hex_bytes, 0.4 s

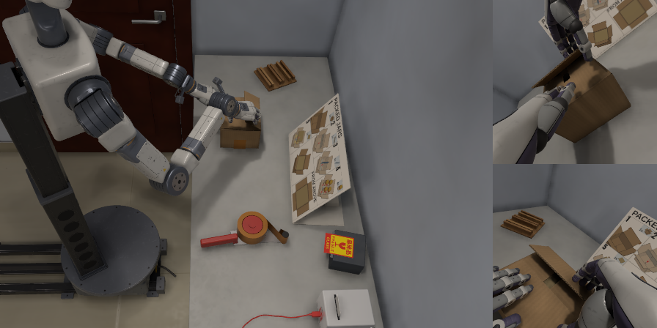R 76 1390 1203, -9 97 25, 93 -1 37, 70, tips 15 4 125, 21 89 126, 4 91 125, -13 90 122, -27 90 109. L -50 1454 1283, 13 99 0, -99 13 -3, 30, tips 55 -104 74, 27 -143 97, 4 -153 102, -18 -145 98, -40 -121 88. Base. Camera 1550, 6 81 58, 100 -7 0

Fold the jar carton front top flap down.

7D67E58A98008008004768008008007FE8047FE8008008008008008008008008008006B9809914801808BBD8008008008008008008027F17F5800800800800800800800800800
